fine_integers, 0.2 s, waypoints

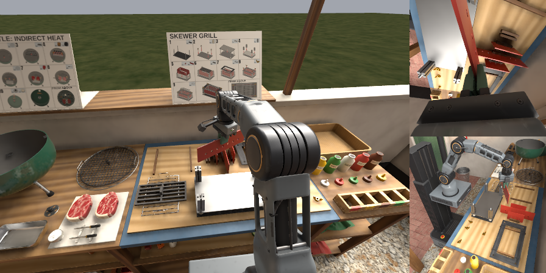R 552 28 258, 0 0 -100, 89 45 0, 3. Base. Camera 25 158 718, 77 -7 -63, -9 -100 0
55175,2841,25836,16414,26786,70,334,0,0,0

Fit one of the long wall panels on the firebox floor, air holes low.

50282,737,23260,21835,22658,55,0,7,0,10
